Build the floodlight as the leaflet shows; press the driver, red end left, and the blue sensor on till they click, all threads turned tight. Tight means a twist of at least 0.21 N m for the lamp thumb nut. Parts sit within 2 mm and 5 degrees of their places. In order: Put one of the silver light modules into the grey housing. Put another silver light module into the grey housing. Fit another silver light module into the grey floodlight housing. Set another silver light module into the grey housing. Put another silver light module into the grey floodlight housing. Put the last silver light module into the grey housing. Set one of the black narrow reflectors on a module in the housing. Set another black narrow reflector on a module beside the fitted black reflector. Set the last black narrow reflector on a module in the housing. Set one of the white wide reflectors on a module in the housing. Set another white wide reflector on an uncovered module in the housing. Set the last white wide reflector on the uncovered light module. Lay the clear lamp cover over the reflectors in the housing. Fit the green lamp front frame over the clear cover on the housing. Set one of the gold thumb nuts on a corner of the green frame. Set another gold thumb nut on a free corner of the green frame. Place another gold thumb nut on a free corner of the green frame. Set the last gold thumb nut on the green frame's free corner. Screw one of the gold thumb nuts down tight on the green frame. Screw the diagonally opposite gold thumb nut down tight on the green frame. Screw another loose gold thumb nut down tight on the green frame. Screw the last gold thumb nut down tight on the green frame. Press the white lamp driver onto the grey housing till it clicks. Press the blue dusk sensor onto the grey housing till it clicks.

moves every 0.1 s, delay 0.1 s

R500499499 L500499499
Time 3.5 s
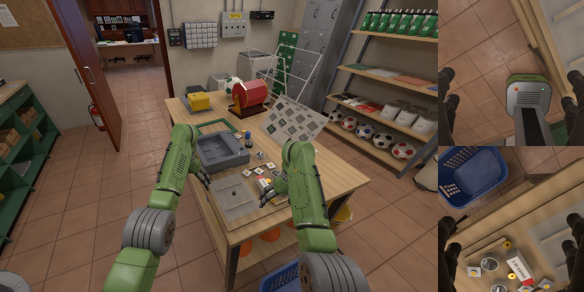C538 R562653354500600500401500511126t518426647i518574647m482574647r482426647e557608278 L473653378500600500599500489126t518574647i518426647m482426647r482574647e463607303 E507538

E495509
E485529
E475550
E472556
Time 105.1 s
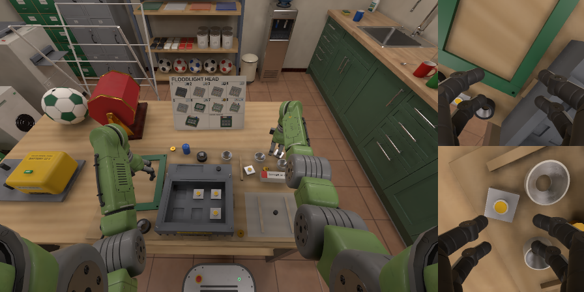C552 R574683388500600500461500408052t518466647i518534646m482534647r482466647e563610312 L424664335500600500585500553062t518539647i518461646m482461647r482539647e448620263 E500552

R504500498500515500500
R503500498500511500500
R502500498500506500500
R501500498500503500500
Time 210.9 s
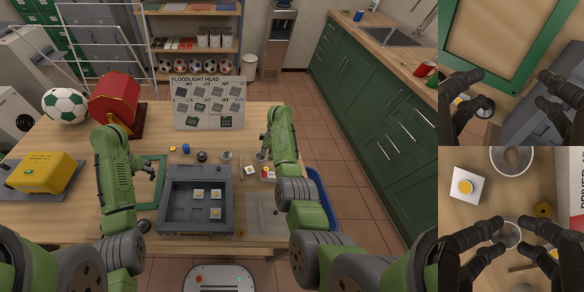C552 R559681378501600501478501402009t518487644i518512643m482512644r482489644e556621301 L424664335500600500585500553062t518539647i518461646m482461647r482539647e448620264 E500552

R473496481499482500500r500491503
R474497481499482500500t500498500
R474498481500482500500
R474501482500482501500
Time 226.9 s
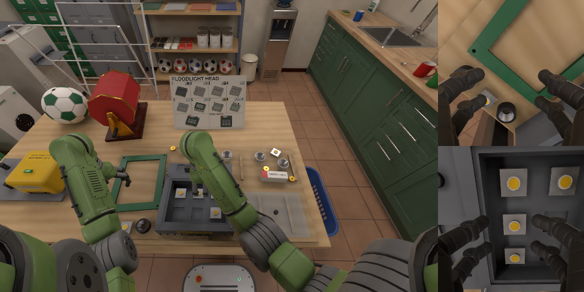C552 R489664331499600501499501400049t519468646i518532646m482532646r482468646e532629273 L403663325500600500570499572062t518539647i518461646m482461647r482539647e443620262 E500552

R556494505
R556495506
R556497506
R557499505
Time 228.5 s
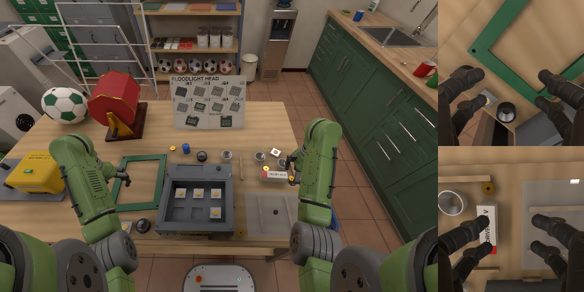C552 R582663341499600500499500400049t519468646i518532646m482532646r482468646e560623270 L403663325500600500570500572062t518539647i518461646m482461647r482539647e443620262 E500552

R556501505
R556500505
R556500505
R556500505
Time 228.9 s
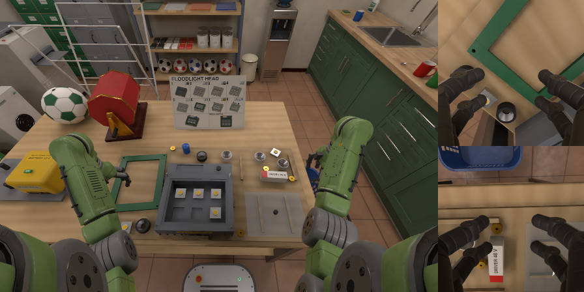C552 R605664344499600500499500400049t519468646i518532646m482532646r482468646e569621277 L403663325500600500570500572062t518539647i518461646m482461647r482539647e443620262 E500552

R556500506
R555500506
R553500505
R549500504
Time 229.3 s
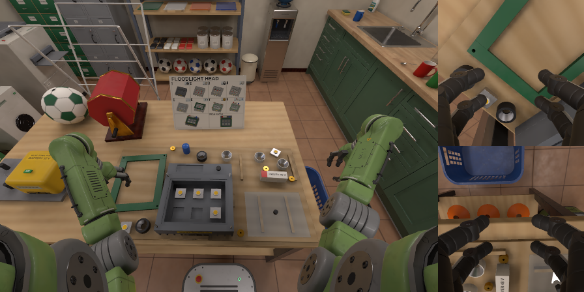C552 R628664346499600500499500400049t519468646i518532646m482532646r482468646e582616285 L403663325500600500570500572062t518539647i518461646m482461647r482539647e442620262 E500552

R537500503
R524499502
R510499501
R502498500
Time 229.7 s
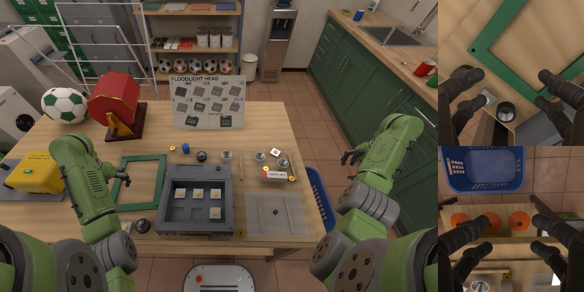C552 R642665347499600500499500400049t519468646i518532646m482532646r482468646e592611289 L403663325500600500570500572062t518539647i518461646m482461647r482539647e442620262 E500552

hold
hold
Re499481501
Re500481501
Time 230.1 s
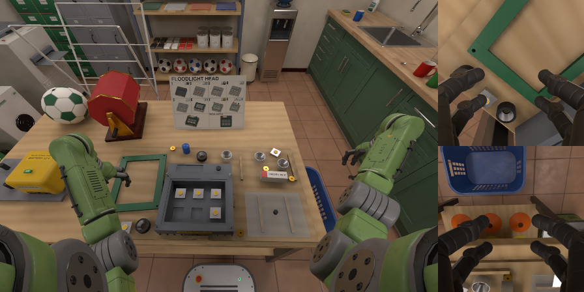C552 R642664348500600500499500400049t519468646i518532646m482532646r482468646e592611290 L403663325500600500570500572062t518539647i518461646m482461647r482539647e442620262 E500552

Re500481501
hold
R498499499
Re499481501
R499499499
hold
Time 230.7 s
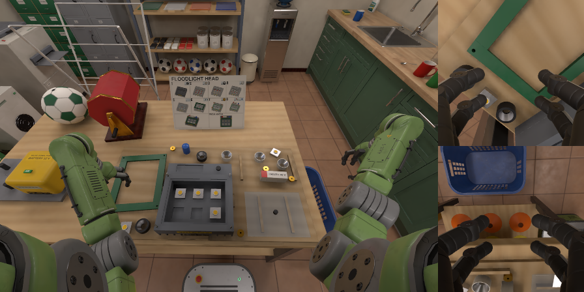C552 R642664348500600500499500400049t519468646i518532646m482532646r482468646e592611289 L403663325500600500570500572062t518539647i518461646m482461647r482539647e442620262 E500552

B500500504
B499501515
B499503532
B498505548
B498506560
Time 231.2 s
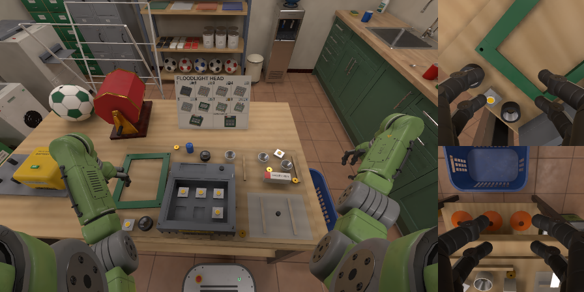C552 R642665348499600500499500400049t519468646i518532646m482532646r482468646e591611289 L402663325500600500570500572062t518539647i518461646m482461647r482539647e441620262 E500552

B497507568
B498507571
B498507571
B498506564
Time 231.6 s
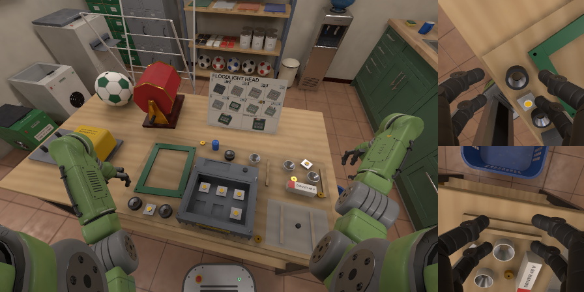C552 R642664348500600500499500400049t519468646i518532646m482532646r482468646e592611289 L403663325500600500570500572062t518539647i518461646m482461647r482539647e443620262 E500552

B497505554
B498503540
B499502523
R501500499
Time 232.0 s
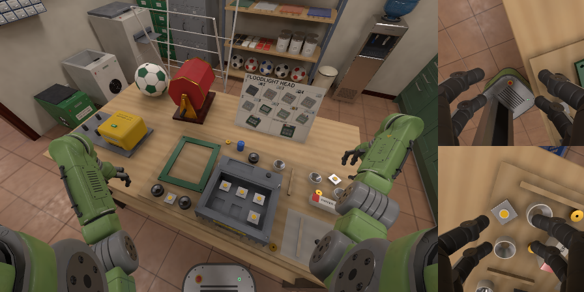C552 R642664348500600500499500400049t519468646i518532646m482532646r482468646e593611289 L403663325500600500570499572062t518539647i518461646m482461647r482539647e443620262 E500552

hold
hold
hold
hold
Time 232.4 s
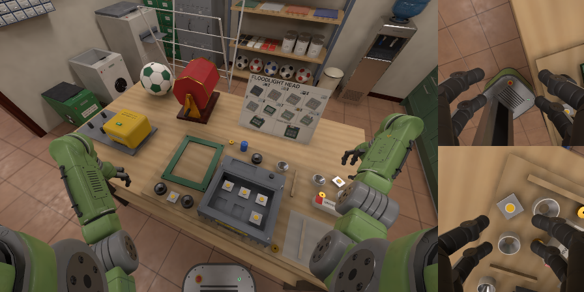C552 R642665348500600500499500400049t519468646i518532646m482532646r482468646e592611290 L403663325500600500570500572062t518539647i518461646m482461647r482539647e442620262 E500552

hold
R499500499500503500500t500498500i500502500m500502500r500498500 L506503499500498500500t500495500i500505500m500505500r500495500
R499503499500506500500 L516507500500496500500t500492499i500511499m500512498r500489499
R500506499500510500500 L530512501500493500500t500498500i500502500m500502500r500498500
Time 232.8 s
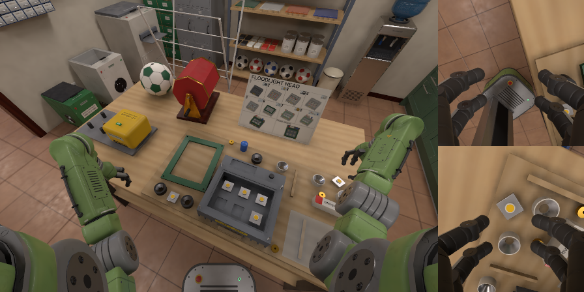C552 R642665348500600500497500400049t519467646i518532646m482533646r482468646e592612290 L404663325500600500569500572060t518538647i518462646m482462647r482538647e443621262 E500552

R500508499500515500500 L542516502500490500500t500496499i500506499m500506499r500494499
R501510499500518500500 L549520502500488499500t500501500i500498500m500497500r500502500
R500511499500519500500 L551522503500487499500m500498500
R499511499500519500500 L552522505500487499500t500501501i500497501
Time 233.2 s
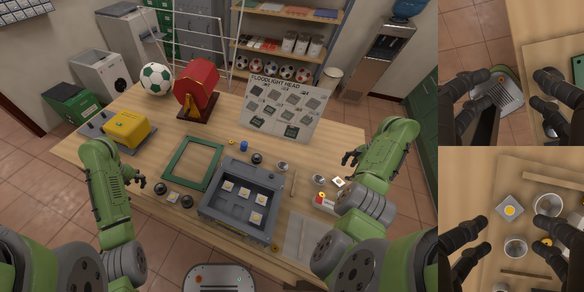C552 R642668348500600500478500402052t519466646i518534646m482534646r482466646e592614290 L419670326500600500559500581048t518533646i518469646m482469646r482532646e448626257 E500552

R499510500500519499500 L551521506500487499500i500499501
R500510500500519499500 L549521504500487499500
R499510500501519500500 L545519501500488499500
R500510499501519500500 L535514499501491499500
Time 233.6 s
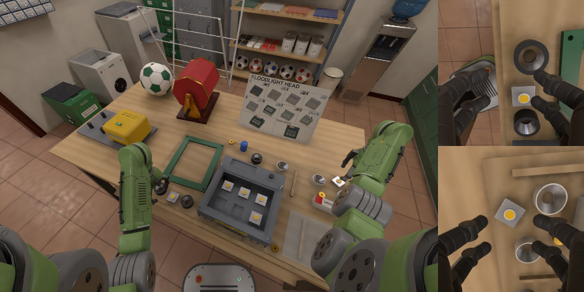C552 R642673348500600500452500412052t519466646i518534646m482534646r482466646e592616290 L441679329499600499542501591052t518534647i518466647m482466646r482534646e452633254 E500552

R500510498500519500500 L522509497501495499500
R499510499500519500500 L510504497
R499510499500519500500 L503501498500499499500
R499510499500518499500
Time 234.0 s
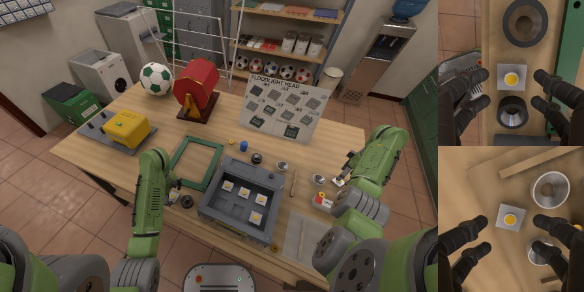C552 R642678348500600500429500429052t519466646i518534646m482534646r482466646e592619290 L452683328500600500534500594052t518534647i518466647m482466646r482534646e453636253 E500552

R500510499500516499500
R499508500500512500500
R499505499500507500500
R499502499501503500500
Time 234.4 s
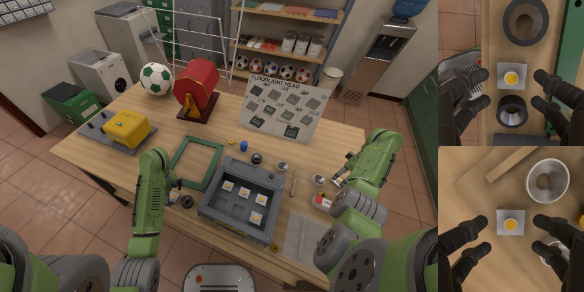C552 R643683348500600500415500447052t519466646i518534646m482534646r482466646e592620290 L452683328500600500534500594052t518534647i518466647m482466646r482534646e454636253 E500552

hold
hold
hold
hold
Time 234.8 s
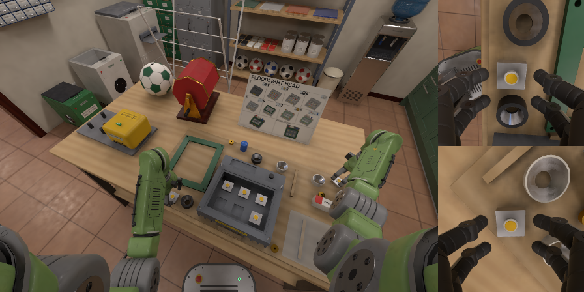C552 R643683348500600500414500450052t519466646i518534646m482534646r482466646e592621290 L452683328500600500534500594052t518534647i518466647m482466646r482534646e454636253 E500552

hold
R499498499 L498500500
hold
L498500499
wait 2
R499503499 L499504499500501500500
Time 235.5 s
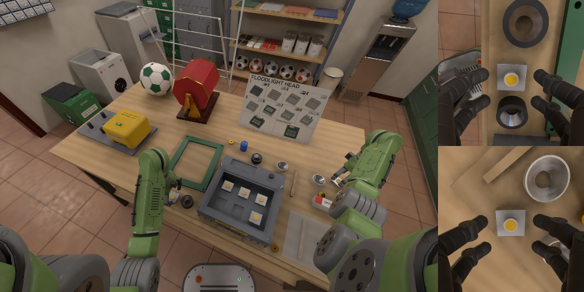C552 R643683348500600500414500449052t519466646i518534646m482534646r482466646e592621290 L452684329500600500534500594052t518534647i518466647m482466646r482534646e453636253 E500552

R499508499500501500500 L499509499500502500500
R499513499 L499513500500502500500
R499516499 L498515500
R498515499 L498515499
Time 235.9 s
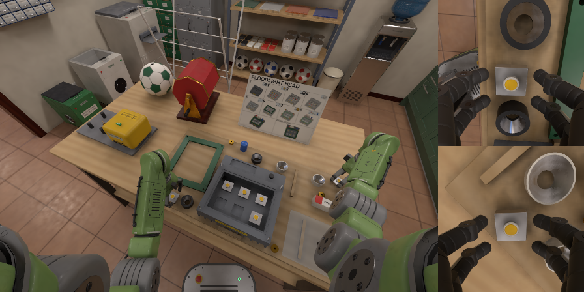C552 R643688349500600500413500450052t519466646i518534646m482534646r482466646e592621290 L452688329500600500536500593052t518534647i518466647m482466646r482534646e453637253 E500552

R499511499500500499500 L499512499
R499506499 L499507499
hold
L499500498
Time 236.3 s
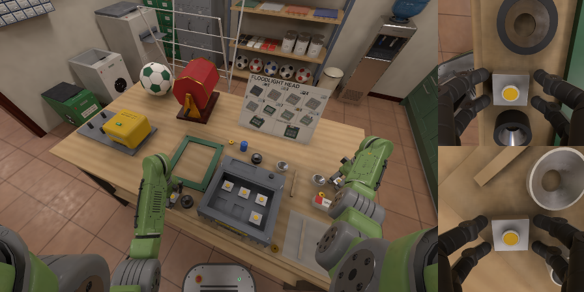C552 R643692348500600500413500450052t519466646i518534646m482534646r482466646e592622290 L451692329500600500536500593052t518534647i518466647m482466646r482534646e453639252 E500552

Rt500502500i500498500m500498500r500502500 Lt500497500i500503500m500502500r500498500
Rt500504500i500496500m500495500r500505500 Lt500495500i500505500m500505500r500495500
Rt500504500 Lt500495500i500505500
Rt500504500i500496500m500495500r500504500 Lt500495500i500505500m500505500r500495500
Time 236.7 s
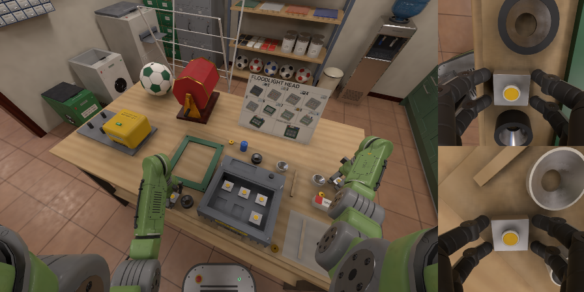C552 R643692349500600500413500450047t519468646i518532646m482531646r482469646e592622290 L451692329500600500536500593045t518530647i518469647m482469646r482531646e453639252 E500552

Rt500504500i500496500m500495500r500504500 Lt500499500i500501500m500501500r500499500
Rt499500500i500500501m500499500r500501500 Lt500491497i500513496m500512497r500488497
Rt500511497i500484496m500483495r500517495 Lt500483495i500525492m500523493r500477493
Rt500522493i500469488m500468488r500532488 Lt500480493i500529489m500527490r500473490
Rt500526490i500464484m500463483r500537484 Lt500482494i500526491m500525492r500476492
Rt500523492i500468487m500466486r500534486 Lt500484495i500524492m500522493r500478493
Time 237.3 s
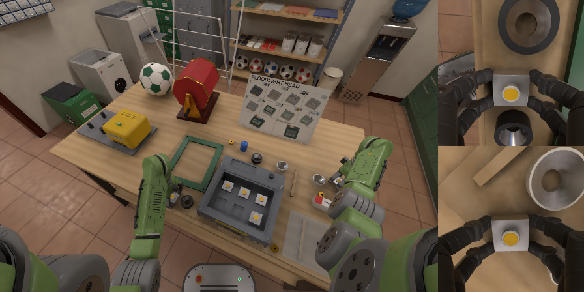C552 R643692348500600500413500450038t518473646i518527646m482527646r482473646e592622290 L451692329500600500536500593038t518527646i518473646m482473646r482527646e453639252 E500552

Rt500520493i500471489m500470488r500530488 Lt500485495i500522493m500520494r500480494
Rt500518494i500474490m500473490r500527490 Lt500486495i500521493m500519494r500481494
Rt500517494i500475491m500474491r500525491 Lt500486496i500520494
Rt500516495i500477492m500476492r500524492 Lm500518495r500482495
R499496499t500515495 L499498499
R499487499i500478493r500523493 L500492499
R499478499m500477493 L501484499
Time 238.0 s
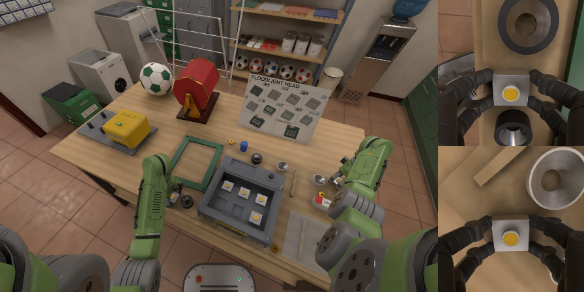C552 R642691348500600500413500450038t518473646i518527646m482527646r482473646e592622290 L451692329500600500536500593038t518527646i518473646m482473646r482527646e453639252 E500552

R499473499m500477492 L507473498
R499474498 L515465497500501500500
R499482499 L527462496
L537464495500501500500
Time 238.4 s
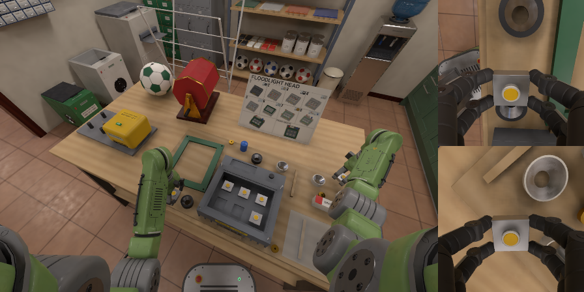C552 R643681348501600500413501450038t518473646i518527646m482527646r482473646e592621290 L456680328500600500537500593038t518527646i518473646m482473646r482527646e454636252 E500552

L542467495500501500500
Re501500501 L545469495e507476507
R499498499 L546472494499501499500
L547478493499502499500
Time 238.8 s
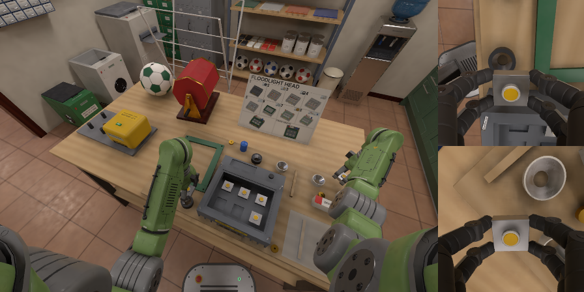C552 R642682349500600500413500450038t518473646i518527646m482527646r482473646e592621290 L474667326499600500538500593038t518527646i518473646m482473646r482527646e456629254 E500552

L549490493
L550500494500501499500
L547511494500501499500
L541519494500501499500
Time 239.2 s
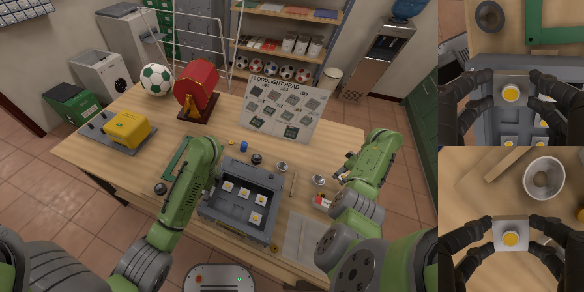C552 R642682349501600500413500450038t518473646i518527646m482527646r482473646e592621290 L495664324499600500539500592038t518527646i518473646m482473646r482527646e461626259 E500552

L528527496500501499500
L515531497
L505526498
L500519498
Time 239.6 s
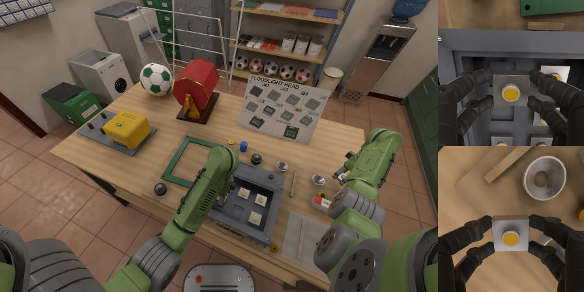C552 R642682348500600500413500450038t518473646i518527646m482527646r482473646e591621290 L505674323499600499540501591038t518527646i518473646m482473646r482527646e464632261 E500552

L499509499
hold
hold
hold
L498503499
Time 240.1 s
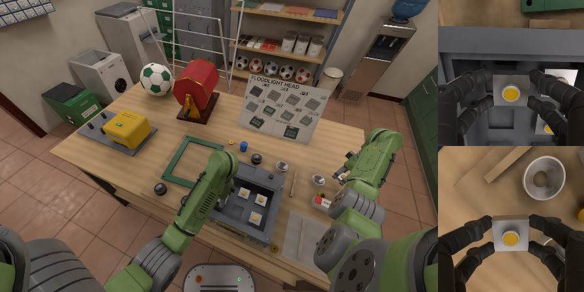C552 R642682348500600500413500450038t518473646i518527646m482527646r482473646e591621290 L506679323500600500540500591038t518527646i518473646m482473646r482527646e464635260 E500552

L497506500
L498507500
L499506500t500490497i500515496m500514496r500486496
L499504499t500497499i500505499m500505499r500495499
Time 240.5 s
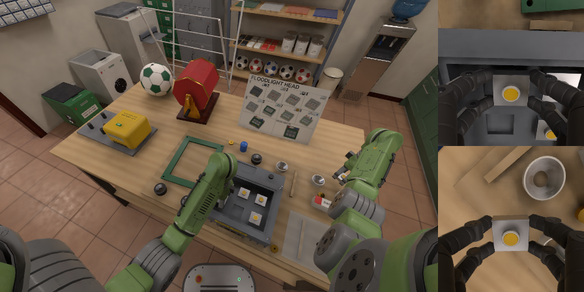C552 R642682348500600500413500450038t518473646i518527646m482527646r482473646e591621290 L505682323500600500540500591038t518527646i518473646m482473646r482527646e464636260 E500552

Lt500501500i500499500m500499500r500501500
Lt500501500i500499500m500499500r500501500
Lt500501500i500499500m500498500r500502500
Lt500502500i500498500m500498500r500502500
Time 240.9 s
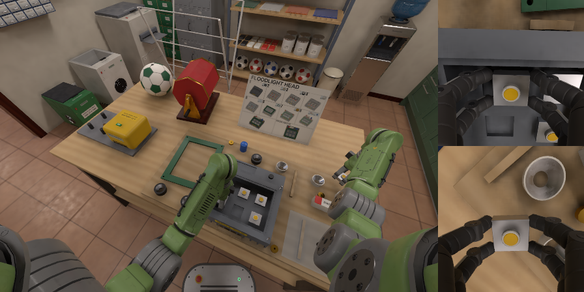C552 R642682348500600500413500450038t518473646i518527646m482527646r482473646e591621290 L505683323500600500540500591042t518529646i518471646m482471646r482529646e464637260 E500552

Ri499479493m499477492r499523492 Lt500502500i500498500m500498500r500502500
Lt500502500
hold
hold
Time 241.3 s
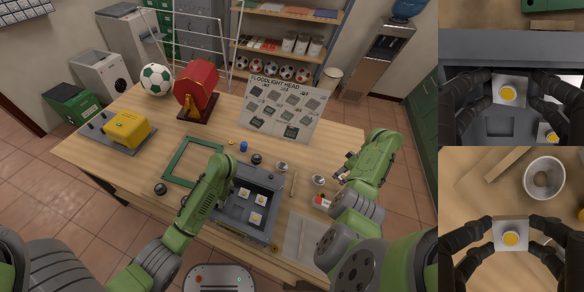C552 R642682348500600500413500450038t518473646i518527646m482527646r482473646e591621290 L505683323500600500540500591046t518531646i518469646m482469646r482531646e464637260 E500552

L499499499499500500500i500499500
L499498499495500502500m500499500
L499497500490500504500t500501500r500501500
L500495501487500506500
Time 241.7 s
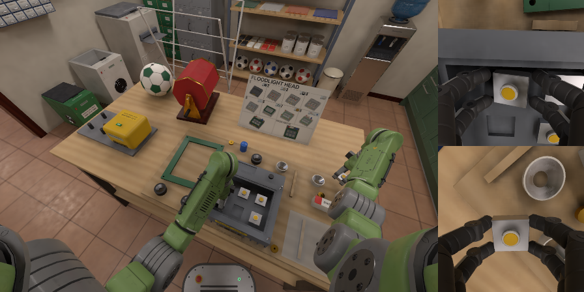C552 R642682349501600500413500450038t518473646i518527646m482527646r482473646e591621290 L505682323498600495540505591047t518532646i518468646m482468646r482531646e465636262 E500552

Re501500501 L500495501485500507500e517471530
L500495500484500507500
L499495498486500506500
L497497495492500504500
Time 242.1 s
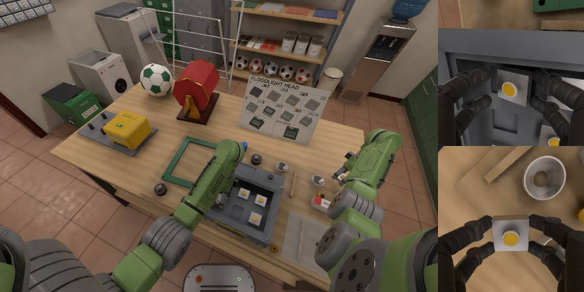C552 R642683348500600500413500450038t518473646i518527646m482527646r482473646e591622290 L505682323489596476539526588048t518532646i518468646m482468646r482532646e471626272 E500552

L496498491
L495499490
L495499491
hold
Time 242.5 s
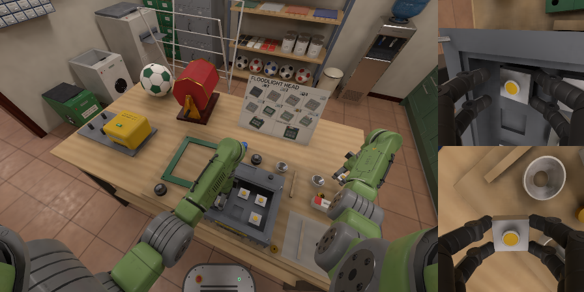C552 R642683348500600500413500450038t518473646i518527646m482527646r482473646e591623290 L504681320486594469538534586048t518532646i518468646m482468646r482532646e472623274 E500552

hold
hold
hold
R492496497500501500500e497510499 L500494501
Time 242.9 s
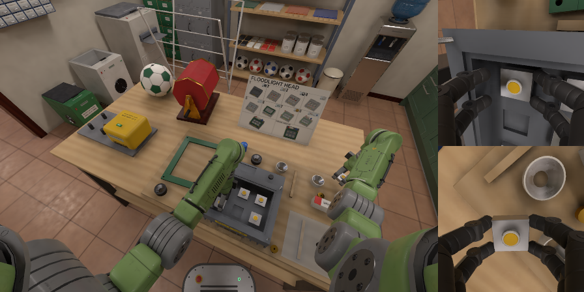C552 R642683348500600500413500450038t518473646i518527646m482527646r482473646e591622290 L504681320486594469538534586049t518533646i518468646m482468646r482532646e471623273 E500552

R484493494500503500500 L501487503
R471491490500506500500 L500484502502500499500
R460487487500509500500 L498482500505500497500
R451486485500511501500 L494481498509500496500
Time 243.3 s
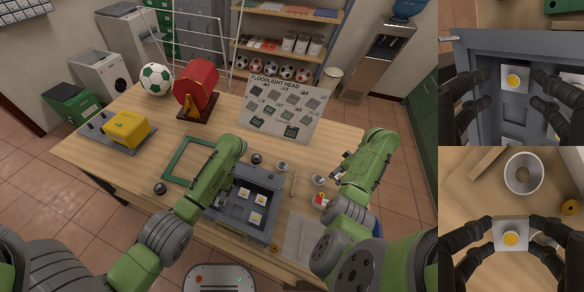C552 R636679346501600500411501454038t518473646i518527646m482527646r482473646e587626287 L504675321487594470538533586049t518533646i518468646m482468646r482532646e471619273 E500552

R449484484500511501500i499479494m499477492r499523492 L491478499513500494500t500502500i500497500m500497500r500502500
R448484484499511501500 L486481500515500493500
R448484484499511501500 L481486502515500493500i500498500
R448485485499511501500 L472489505512500495500
